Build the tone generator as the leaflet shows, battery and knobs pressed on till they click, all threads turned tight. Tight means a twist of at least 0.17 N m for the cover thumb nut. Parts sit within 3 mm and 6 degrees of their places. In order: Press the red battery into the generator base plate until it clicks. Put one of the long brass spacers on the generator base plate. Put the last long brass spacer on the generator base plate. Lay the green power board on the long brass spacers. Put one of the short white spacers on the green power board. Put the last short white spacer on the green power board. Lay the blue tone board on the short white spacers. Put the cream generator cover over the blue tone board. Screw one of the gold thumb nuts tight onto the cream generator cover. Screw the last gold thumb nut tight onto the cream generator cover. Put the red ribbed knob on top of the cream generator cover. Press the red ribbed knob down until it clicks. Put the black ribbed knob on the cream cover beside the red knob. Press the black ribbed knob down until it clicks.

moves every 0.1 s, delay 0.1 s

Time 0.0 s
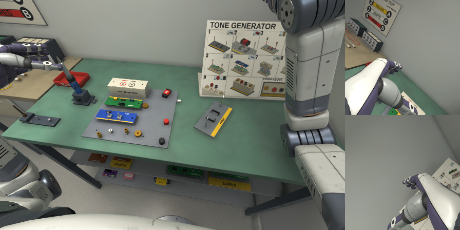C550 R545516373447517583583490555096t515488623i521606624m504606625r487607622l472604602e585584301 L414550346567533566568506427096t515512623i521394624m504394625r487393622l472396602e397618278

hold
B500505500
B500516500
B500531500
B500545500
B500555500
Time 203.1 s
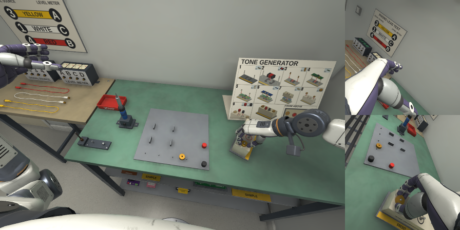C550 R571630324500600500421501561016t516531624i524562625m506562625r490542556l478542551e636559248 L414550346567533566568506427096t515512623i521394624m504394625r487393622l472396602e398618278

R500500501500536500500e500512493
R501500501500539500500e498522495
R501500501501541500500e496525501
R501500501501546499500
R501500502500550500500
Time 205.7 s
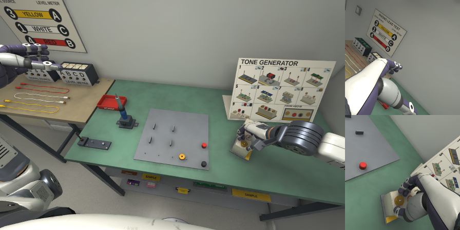C550 R571630325501600499469501595033t515523624i524571625m506571626r490540565l478540557e636564245 L414550346567533566568507427096t515512623i521394624m504394625r487393622l472396602e398618278

R501500500500466501500
R501500500501466501500l501499501
R500500500500465500500
R499499501500461500500
R499500500500457500500
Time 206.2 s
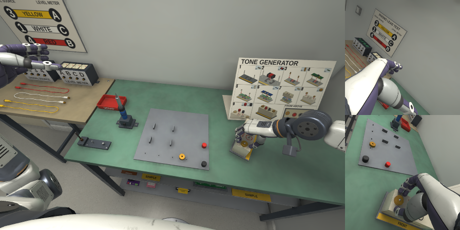C550 R571630325501600500419500559033t515523624i524571625m507571626r490540566l479539559e636559248 L414550346567533566568506427096t515512623i521394624m504394625r487393622l472396602e398618278

R499500500500453501500e490506530
R499500500500449501500
R499500500500446500500
R500500500500446500500e478505544
R500500500500446500500
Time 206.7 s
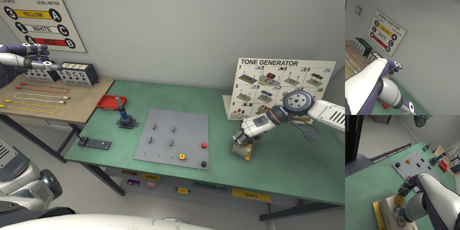C550 R571630325500600500402500478033t515523624i524571625m507571626r490540566l479539559e630563264 L414550346567533566569506427096t515512623i521394624m504394625r487393622l472396602e398618278

R500500500500447499500e475499540
R500501500500446499500
R501500500500446499500
R500500500500456499500e480497524
R500500500500476498500
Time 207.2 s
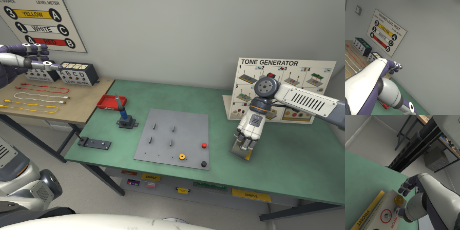C550 R571630325498600500462499408033t515523624i524571625m507571626r490540566l479539559e618563283 L414550346567533566569506427096t515512623i521394624m504394625r487393622l472396602e398618278

R501501500
R501501500500499499500
hold
Rt500505500i500497500m500495500
R501500500i500496500
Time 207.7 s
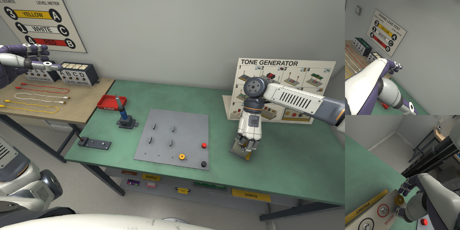C550 R571630325500600500482500402033t515523624i524571625m507571626r490540566l479539559e615563287 L414550346567533566568506427096t515512623i521394624m504394625r487393622l472396602e398618278

R502501499t500505500m500494500
Rt500504500i500496500m500494500
Rt500504500m500494500
Rt500499500i500496500m500500499
Ri500496500
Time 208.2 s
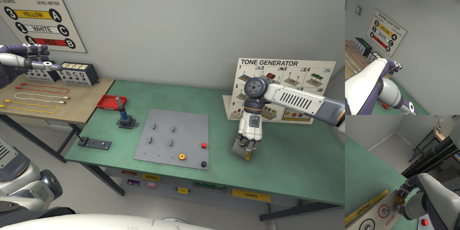C550 R571630324500600500482500402021t515529625i524565625m507564626r490540566l479539559e615563286 L414550346567533566568506427096t515512623i521394624m504394625r487393622l472396602e398618278

Ri500496500
Rt500504499i500499500m500497499
Rt501511498i499497499m499494499r500500498l500500498
R500500500500501500500r500500497
R500500500500509500500t501511497i499496498m500494498r500500497l501500497
